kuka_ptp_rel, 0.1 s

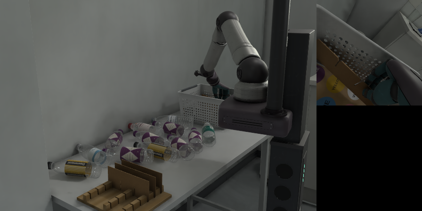R joints 52 61 4 77 -67 40 112, 380 -532 854, -2 -3 -100, -34 -94 4, 0, tips 15 40 125, 22 55 125, 4 55 125, -13 50 122, -27 51 109. Torso joints 736. Base. Camera -303 1418 1453, 46 -84 -29, -88 -48 -2

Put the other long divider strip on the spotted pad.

PTP_REL {A1 0.04, A2 0.00, A3 -0.01, A4 -0.03, A5 0.03, A6 -0.01, A7 -0.07}
GRIP(0.0)
